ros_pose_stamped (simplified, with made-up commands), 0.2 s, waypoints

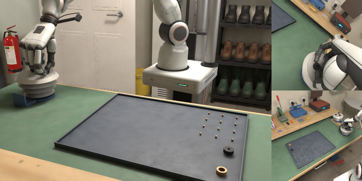R 619 -297 922, 1 0 -100, 99 16 1, 12, tips 14 42 154, 35 88 157, 9 63 98, -14 59 89, -30 58 80. Base. Camera 1359 528 1263, -81 -46 -36, -50 87 0
pose: {position: {x: 0.6195, y: -0.2972, z: 0.9224}, orientation: {x: 0.648, y: 0.761, z: 0.005, w: 0.005}}
gripper: {position: 0.0121}
thumb: {thumb_x: 0.0142, thumb_y: 0.0423, thumb_z: 0.1543}
index: {index_x: 0.0350, index_y: 0.0880, index_z: 0.1566}
middle: {middle_x: 0.0088, middle_y: 0.0633, middle_z: 0.0983}
ring: {ring_x: -0.0138, ring_y: 0.0590, ring_z: 0.0885}
little: {little_x: -0.0303, little_y: 0.0582, little_z: 0.0799}
base: {forward: 0.0000, left: 0.0000, turn_left: 0.000}

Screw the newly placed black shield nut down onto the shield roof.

pose: {position: {x: 0.6195, y: -0.2973, z: 0.9225}, orientation: {x: 0.648, y: 0.761, z: 0.005, w: 0.005}}
gripper: {position: 0.0033}
thumb: {thumb_x: 0.0093, thumb_y: 0.0493, thumb_z: 0.1543}
index: {index_x: 0.0400, index_y: 0.0820, index_z: 0.1566}
middle: {middle_x: 0.0088, middle_y: 0.0633, middle_z: 0.0979}
ring: {ring_x: -0.0138, ring_y: 0.0590, ring_z: 0.0878}
little: {little_x: -0.0299, little_y: 0.0583, little_z: 0.0799}
